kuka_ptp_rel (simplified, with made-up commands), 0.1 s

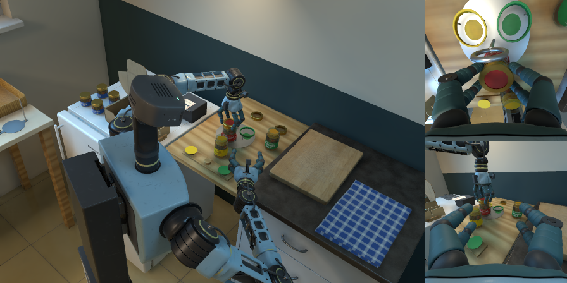R joints 45 30 -75 112 -29 -20 168, 481 121 164, 57 82 0, 82 -57 0, 75, tips 19 -46 131, 19 46 131, -19 46 131, -19 -46 131. L joints 92 47 -96 58 -87 87 -65, 585 389 103, 0 0 -100, 24 -97 0, 39, tips 19 28 130, 19 -27 130, -19 -31 131, -19 31 131. Torso joints 707. Base. Camera -224 -750 1158, 41 65 -64, 86 -50 5

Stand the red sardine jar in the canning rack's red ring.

R: GRIP(75.6)
L: PTP_REL {A1 -0.06, A2 0.10, A3 -0.01, A4 0.16, A5 -0.01, A6 -0.07, A7 0.06}
L: GRIP(24.8)
L: SET_thumb({thumb_x 0.3, thumb_y 6.8, thumb_z 1.2})
L: SET_index({index_x -2.0, index_y -9.2, index_z 2.4})
L: SET_middle({middle_x -2.0, middle_y -14.0, middle_z 3.0})
L: SET_ring({ring_x -2.0, ring_y 15.9, ring_z 4.9})
